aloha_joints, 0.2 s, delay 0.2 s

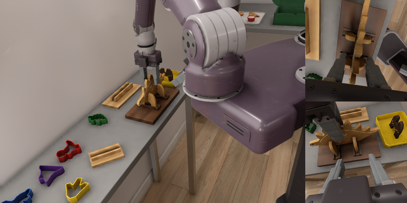R joints -28 20 72 81 -6 -41 1, 447 29 124, 62 40 -67, 54 -84 0, 56. L joints -9 59 2 88 1 30 131, 516 118 121, 0 -1 -100, -84 -55 0, 44. Torso joints 871. Base. Camera -337 531 630, 76 -36 -54, -49 -87 -10
[-0.152, 1.031, 0.035, 1.544, 0.013, 0.526, 2.291, 0.46, -0.481, 0.355, 1.259, 1.414, -0.097, -0.719, 0.012, 0.60, 0.871, 0.000, 0.000, 0.000]

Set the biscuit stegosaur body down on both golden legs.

[-0.162, 0.844, 0.005, 1.635, 0.008, 0.656, 2.305, 0.68, -0.481, 0.355, 1.260, 1.414, -0.097, -0.719, 0.012, 0.60, 0.870, 0.000, 0.000, 0.000]
